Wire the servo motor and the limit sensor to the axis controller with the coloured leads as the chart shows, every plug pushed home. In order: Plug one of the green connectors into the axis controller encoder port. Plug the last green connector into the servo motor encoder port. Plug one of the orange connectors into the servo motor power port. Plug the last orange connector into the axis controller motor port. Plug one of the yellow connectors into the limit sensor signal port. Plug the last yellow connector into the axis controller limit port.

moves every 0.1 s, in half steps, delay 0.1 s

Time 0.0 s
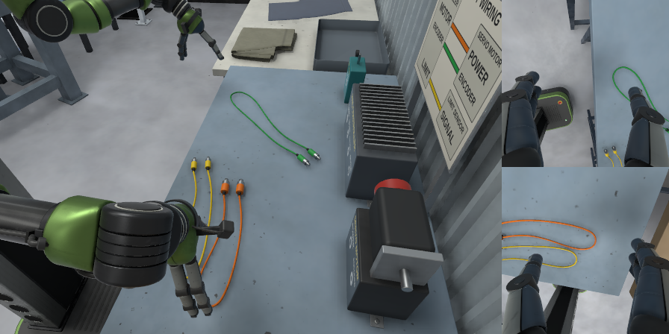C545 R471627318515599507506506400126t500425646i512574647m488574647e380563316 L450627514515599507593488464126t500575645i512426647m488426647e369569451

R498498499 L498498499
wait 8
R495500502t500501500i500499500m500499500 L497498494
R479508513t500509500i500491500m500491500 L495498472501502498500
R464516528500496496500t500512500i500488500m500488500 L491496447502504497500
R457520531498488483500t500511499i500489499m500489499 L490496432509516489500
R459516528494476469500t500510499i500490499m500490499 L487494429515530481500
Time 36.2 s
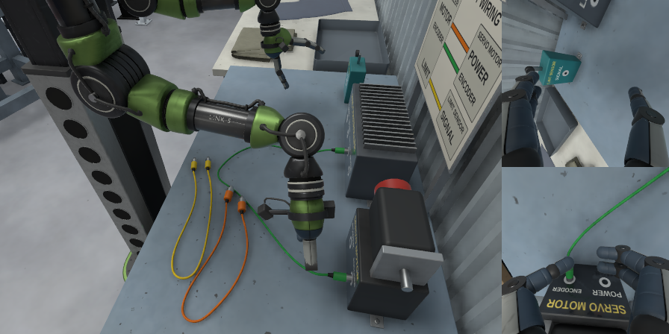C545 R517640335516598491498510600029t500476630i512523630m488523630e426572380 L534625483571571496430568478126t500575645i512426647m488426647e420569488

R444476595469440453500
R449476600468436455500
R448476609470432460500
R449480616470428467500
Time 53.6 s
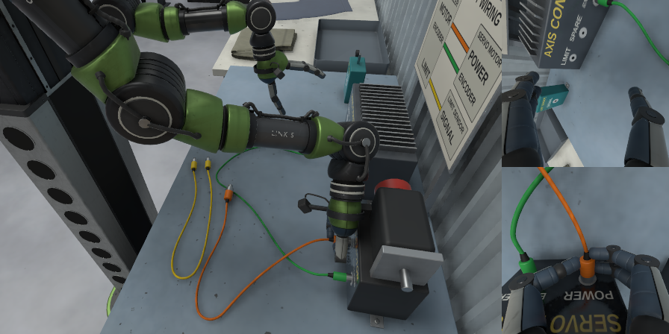C545 R536651340502600500514500599012t500486628i512513630m488517631e458563348 L528626447571571496430568478126t500575645i512426647m488426647e414568452

Rt500488502i500512501m500507500
R498498499t500488502i500512501m500508500
Rt500494501i500506501m500505501
Ri500502500m500502500
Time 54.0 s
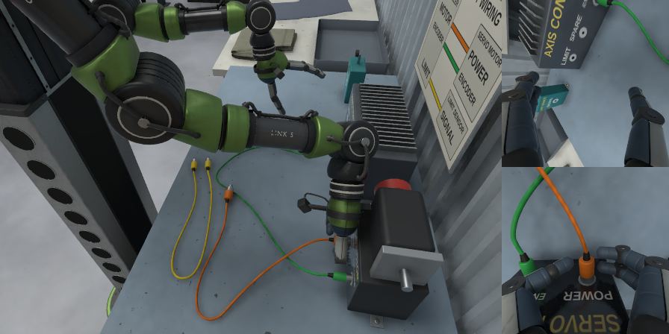C545 R536651340502600500514500599034t500474630i512525631m488525630e458563348 L528626447571571496430568478126t500575645i512426647m488426647e414568452

Rt500501500 Lt500499500i500501500m500501500
R486486501 L487500486t500491500i500509500m500509500
R467466502 L471504465t500488500i500512500m500512500
R449454501499504490500 L448502441499504490500t500489500i500511500m500511500
R436450496498508476500 L430496420496510475500t500489500i500511500m500511500
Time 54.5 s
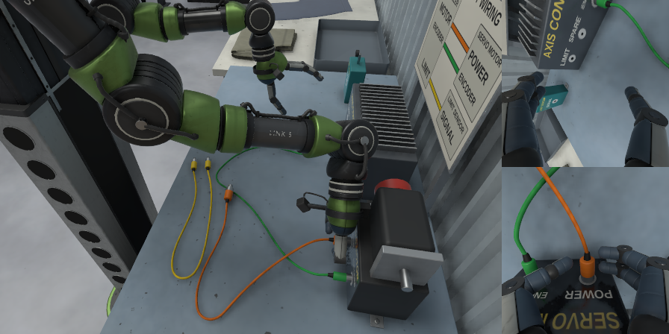C545 R534648340502600500514500599033t500475630i512525631m488525630e452565348 L526626444570571496430568478112t500565646i512436647m488436647e411568453

R432458490497516457500 L414492404490518465500t500489500i500511500m500511500
R436466487499522440500 L404492389484526463500t500489500i500511500m500511500
R444472485499526428500 L396500379478532474500t500489500i500511500m500511500
R453478485501528420500 L396510375475536488500t500489497i500511496m500511496
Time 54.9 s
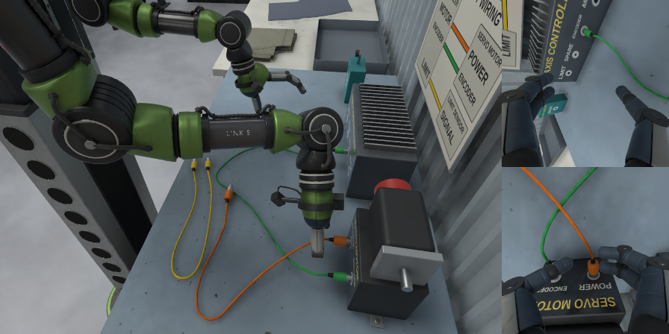C545 R526642339520598498520498598033t500475630i512525631m488525630e435570346 L516625431579560489439577480089t500554646i512448647m488448647e400562462

R458482485505530418500 L399524377478538511500t500489492i500511491m500511491
R462482486508530417500 L405540380488538537500t500488486i500513485m500513485
R464480482512530417500 L414550387502534558500t500488487i500512488m500512488
R465476480516530419500 L425552393516530573500t500489491i500511492m500511492
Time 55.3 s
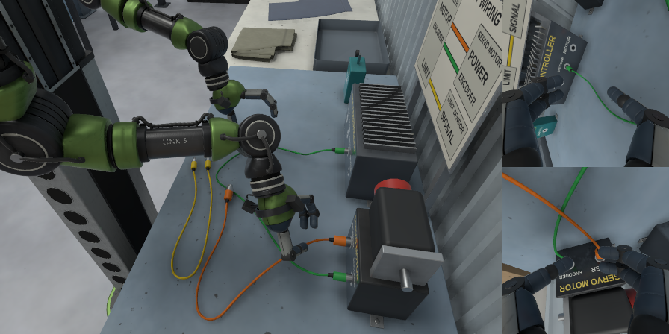C545 R520638337562578492533483593033t500475630i512525631m488525630e406571341 L498629410572561466432572485053t500537636i512466635m488466635e403561478

R462474474526536434500 L435546404528526577500t500494498i500504499m500504499
R459470468540544454500 L442538412536522578500t500496497i500503498m500503498
R457468462553552470500 L447528422542518572500t500495500i500504500m500504500
R457466458561556481500 L454522431544516564500t500493497i500505498m500505498
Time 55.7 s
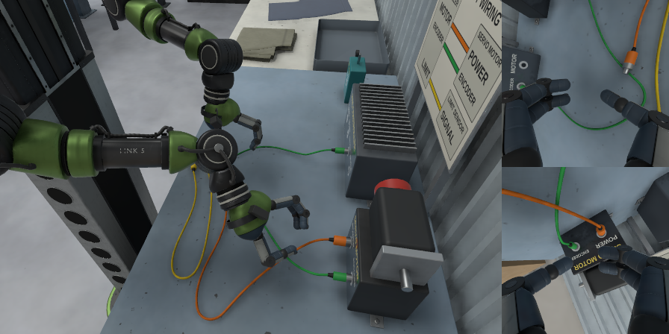C545 R514634332583554486541458580033t500475630i512525631m488525630e394569340 L487638395538587469409541503038t500528629i512473631m488473631e423569468

R459468459563558485500 L459518438540514552500t500488495i500509497m500509497
R460468457563558485500 L462520442534510542500t500498499i500502499m500502499
R466476458559556494500 L464522450523506529500t500503502i500499501m500499501
R470488463551548511500 L469524457514504517500i500497502m500497502
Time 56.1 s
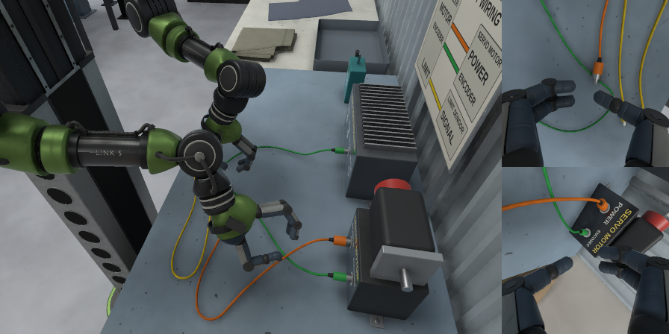C545 R509629326582553479555434550033t500475630i512525631m488525630e389567342 L480641386513598485402515514022t500519626i512480629m488480629e435572457

R477496467543536522500 L477520471
R481500469534526529500
R481498469524518523500 L494506494
R480492466514510515500
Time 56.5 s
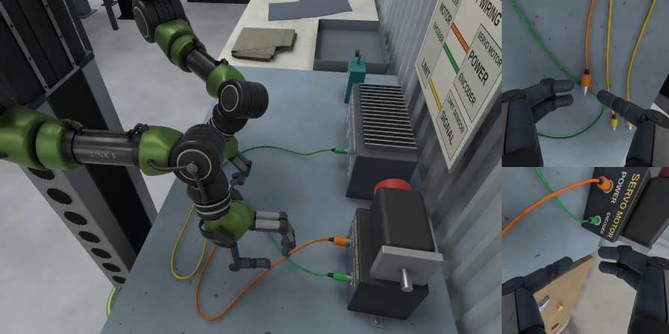C545 R504629319571567476570431516033t500475630i512525631m488525630e393568348 L476645381505599491402507516030t500524629i512477630m488477630e440572451

R480492470
R487492479 L497500501
hold
hold
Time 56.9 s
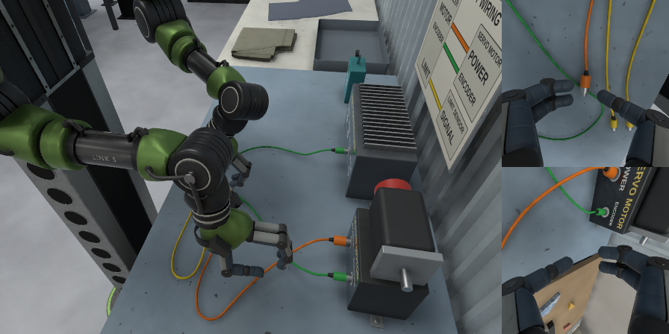C545 R502628315567571478574433511033t500475630i512525631m488525630e394568349 L476645380505599491402506516030t500524629i512477630m488477630e440572451

hold
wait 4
L496498503
hold
hold
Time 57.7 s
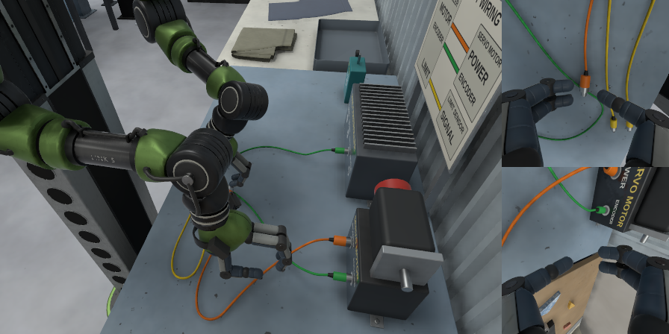C545 R502628315567571477574434511033t500475630i512525631m488525630e394569350 L476645380505599491402507516030t500524629i512477630m488477630e440572451

hold
L501526498503500495500
L504554497507498488500
L504576497512498484500
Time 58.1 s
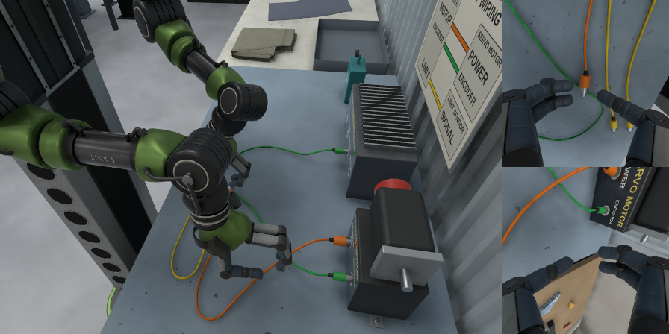C545 R502628315567571477574434511033t500475630i512525631m488525630e394569350 L476648380507599492402508516030t500524629i512477630m488477630e441572450

L504578497512498484500
L501568498508498486500
L499552502
L499534502
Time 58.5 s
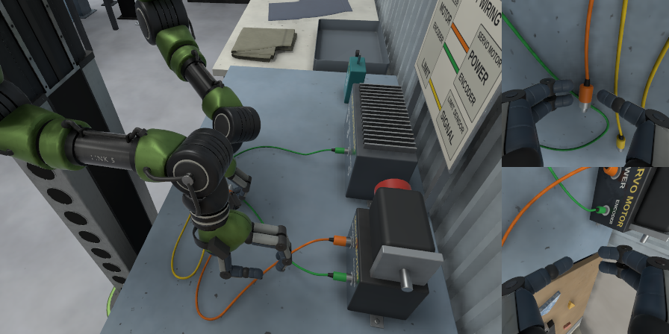C545 R502628315567571477574434511033t500475630i512525631m488525630e394569350 L477658380514599498402515516030t500524629i512477630m488477630e442572448

hold
hold
hold
Lt500502502
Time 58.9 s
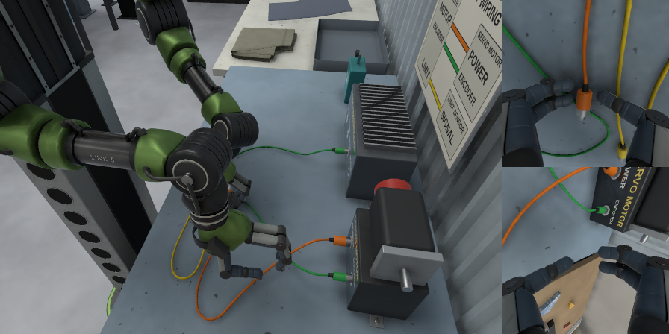C545 R501628315567571477574434511033t500475630i512525631m488525630e394568350 L477661380515599497402515516029t500523628i512477630m488477630e443572447

Lt500498502i500504500m500504500
Lt500497501i500505500m500505500
Lt500497501i500505500m500505500
Lt500496501i500505500m500505500
Li500505500m500505500
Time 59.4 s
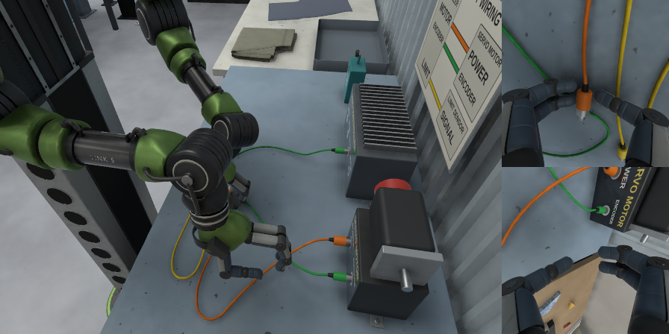C545 R501628315567571477574434511033t500475630i512525631m488525630e394569350 L477661380515599497402515516021t500520628i512481630m488481630e443572447

Lt500497501i500505500m500505500
Lt500502501i500505500m500499500
Lt500503501i500505500
Li500505500m500499499
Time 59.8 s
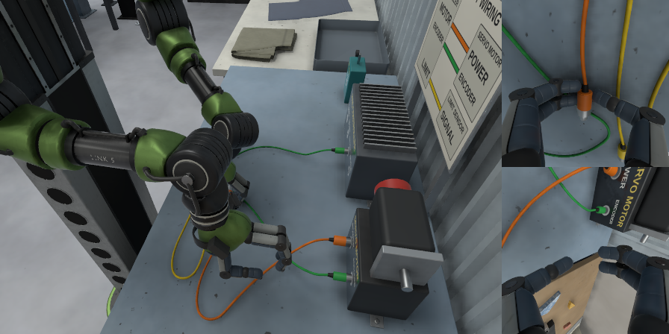C545 R501628315567571477574434511033t500475630i512525631m488525630e394569350 L477661380515599497402516516015t500517628i512487630m488483631e443572447

Li500502500
Lt500495498i500503498m500505498
Lt500489494i500507495m500510495
Lt500485491i500510493m500513494
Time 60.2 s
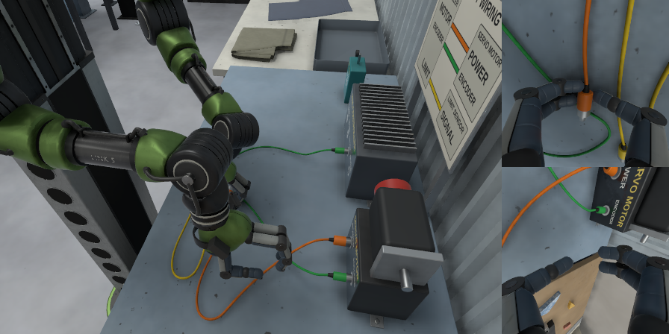C545 R502628315567571477574434511033t500475630i512525631m488525630e394569350 L477661380515599497402516516014t500518628i512490631m488483630e443572447

L499492502i500511494
L499478502t500487493
L497460501
L497448501m500512494
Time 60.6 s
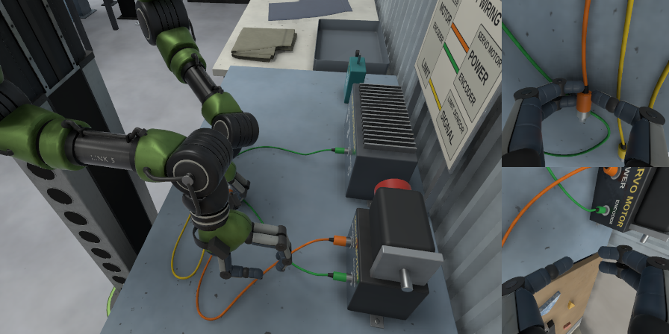C545 R502628315567571477574434511033t500475630i512525631m488525630e394569350 L477661380516599497402516516011t500515626i512490630m488484630e443572447

L497456501
hold
hold
hold
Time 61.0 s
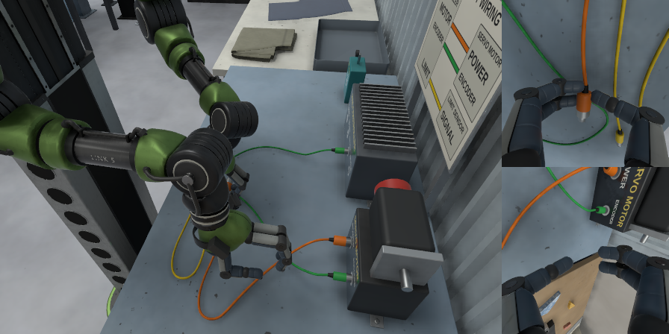C545 R502628315567571477574434511033t500475630i512525631m488525630e394569350 L477654380516599497402516516011t500515627i512490630m488484630e441572449

hold
L511478504498504499500
L523458508493510496500
L534446512484520488500
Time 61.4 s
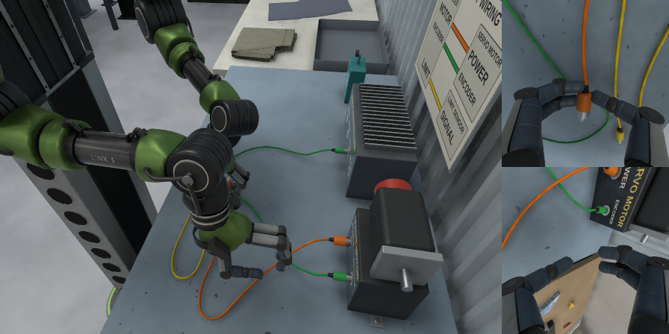C545 R502628315567571477574434511033t500475630i512525631m488525630e394569350 L478651380516599496403516517011t500515627i512490630m488484630e441572450

L540446518474532481500
L546452524468544471500
L552456527467552461500
L557460530471558454500
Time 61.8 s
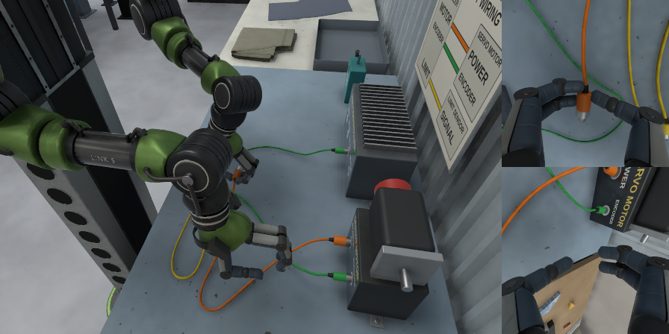C545 R502628315567571477574434511033t500475630i512525631m488525630e394569350 L485644383524595480409529530011t500515627i512490630m488484630e437572455

L563466531478560446500
L572470531488560443500
L578478532500562443500
L585488532515562449500
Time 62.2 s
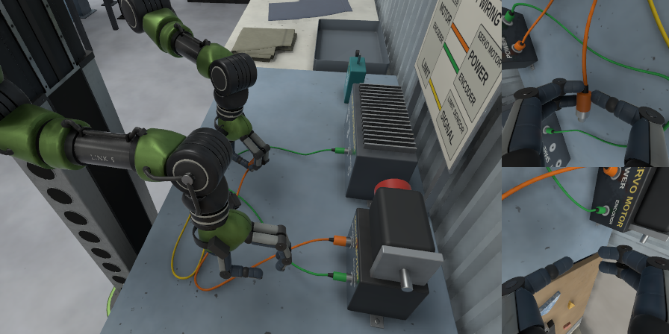C545 R501627315567571477574434511033t500475630i512525631m488525630e394569350 L497638387540581457439558553011t500515627i512490630m488484630e428570464

L588502531531562458500
L590512528542562471500
L589522525551562487500
L588524520554562503500
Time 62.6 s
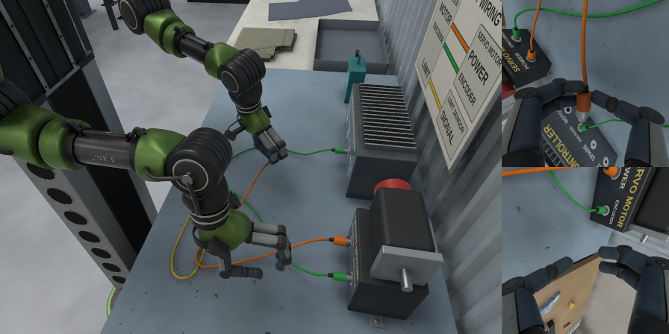C545 R501627315567571477574434511033t500475630i512525631m488525630e394569350 L509639391541580457469557576011t500515627i512490630m488484630e429571462

L583528515554562514500
L580528508553560525500
L575526505548558534500
L568524502539554536500
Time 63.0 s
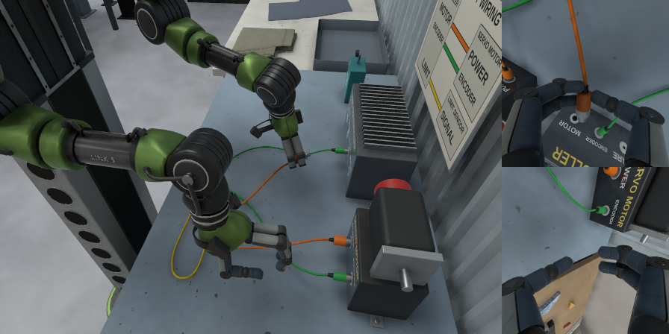C545 R502628315567571477574434511033t500475630i512525631m488525630e394569350 L523645394519594472498528596010t500515627i512490630m488484630e447571446

L563522499532548536500
L562522496524538532500
L561520493517528523500
L557518493510516515500
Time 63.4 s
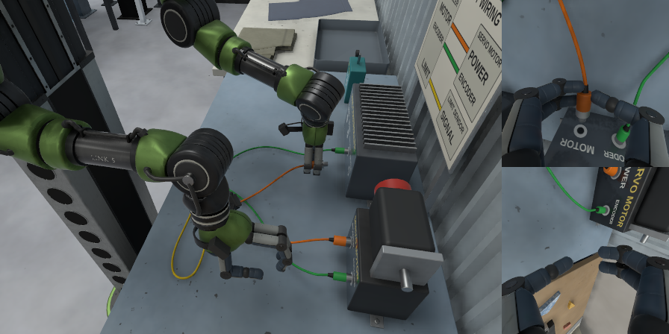C545 R502628315567571477574434511033t500475630i512525631m488525630e394568350 L533649394496599485517515597010t500515627i512490630m488484630e465566433

L547514494
L531508497
L517504498
hold
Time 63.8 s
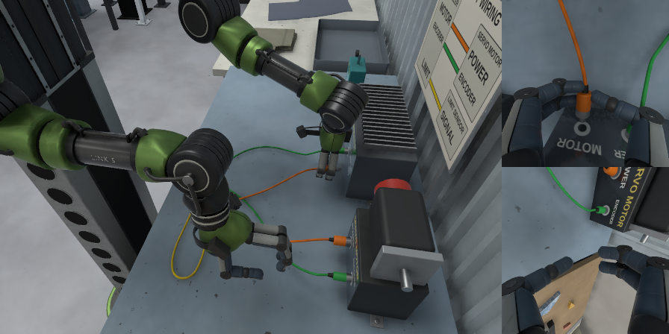C545 R502628315567571477574434511033t500475630i512525631m488525630e394568350 L540651393492599488520514597010t500515627i512490630m488484630e474562428

hold
hold
hold
L502500501
L503500502500502500500
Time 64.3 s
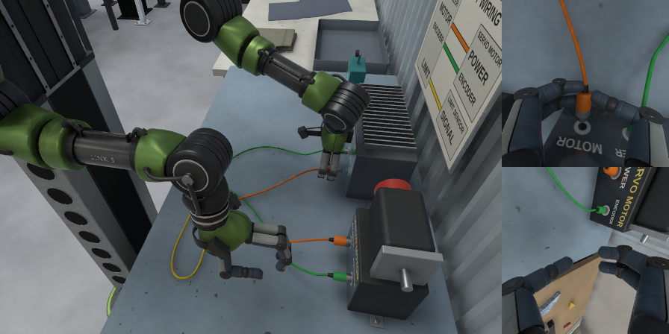C545 R502628315567571477574434511033t500475630i512525631m488525630e394568350 L540651393492599488520514597010t500515627i512490630m488484630e474562428

L508500502
L511500501
L511500501
L512500500
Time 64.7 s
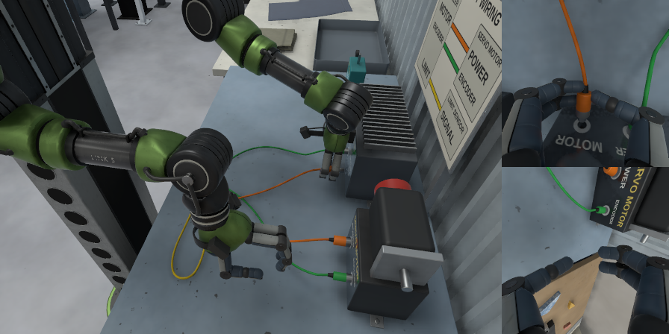C545 R502628315567571477574434511033t500475630i512525631m488525630e394568350 L541651393492599488520514597010t500515627i512490630m488484630e475561428

L512498500
L513498498
L513498498
L510498499
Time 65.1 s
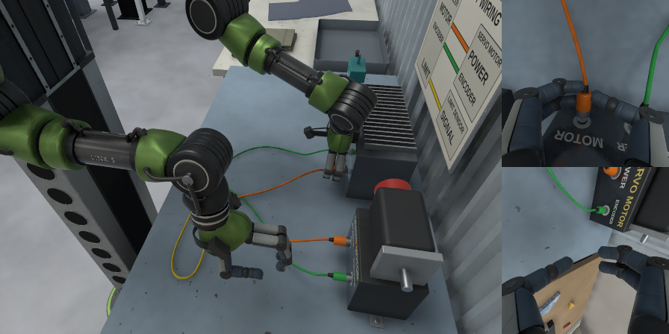C545 R502628315567571477574434511033t500475630i512525631m488525630e394568350 L544651392492599488521514597010t500515627i512490630m488484630e478559426

L512498500
L513498498
L515498497
L516498495
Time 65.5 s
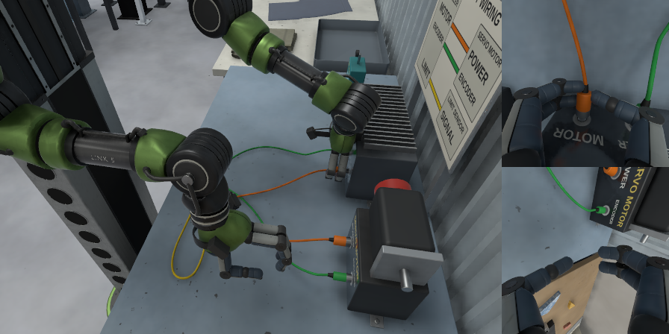C545 R501627315567571477574434511033t500475630i512525631m488525630e394568350 L545651392492599488521514597011t500515627i512490630m488484630e480558425

L518496496
L523496497
L526496494
L529494493
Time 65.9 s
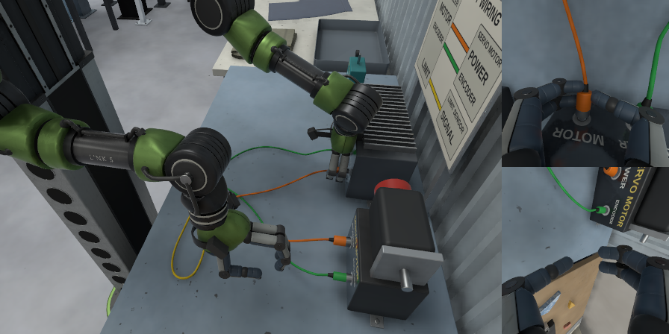C545 R501627315567571477574433511033t500475630i512525631m488525630e394569350 L545652392491599488521513597011t500515627i512490630m488484630e482557424

L502500501500500500500
hold
hold
hold
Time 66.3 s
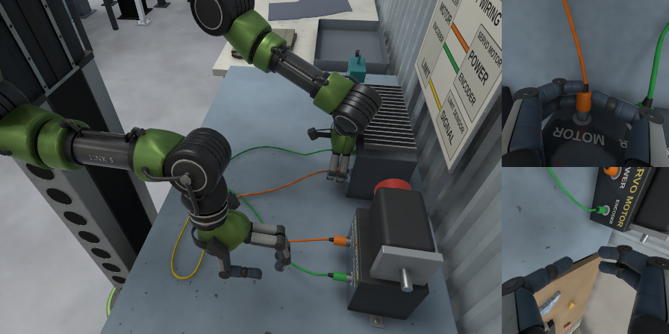C545 R501628315567571477574434511033t500475630i512525631m488525630e394568350 L545652392492599488521513597010t500514627i512490630m488484630e481557424

hold
hold
L496500503
L494500503
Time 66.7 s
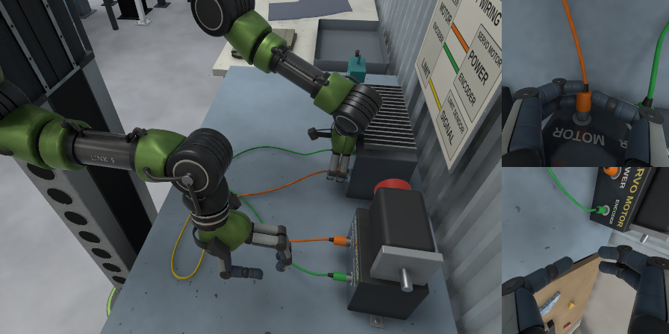C545 R501628315567571477574434511033t500475630i512525631m488525630e394568350 L545652392492599488521513597010t500514627i512490630m488484630e481557425

hold
hold
hold
hold
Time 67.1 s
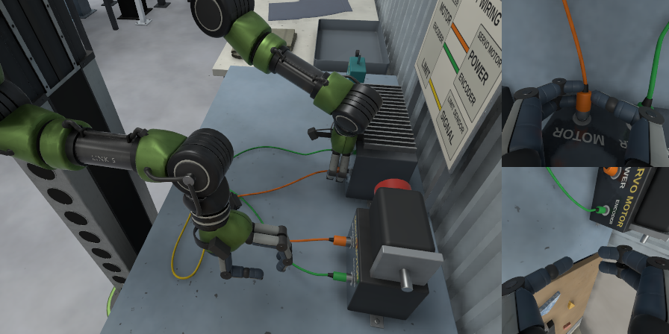C545 R502628315567571477574434511033t500475630i512525631m488525630e394568350 L545652392492599488521513597010t500514627i512490630m488484630e480558425

L494500503
hold
L492500502
hold
L492500502500502500500
hold
L494500503
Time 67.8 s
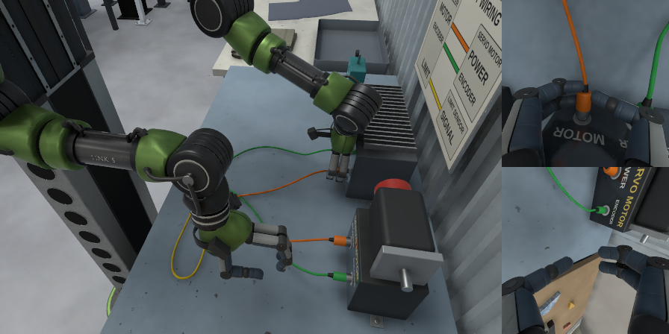C545 R502628315567571477574434511033t500475630i512525631m488525630e394568350 L545652392491599488521513597010t500514627i512490630m488484630e480558425

L497500501
L502500501
L504500500
L509500500498500499500
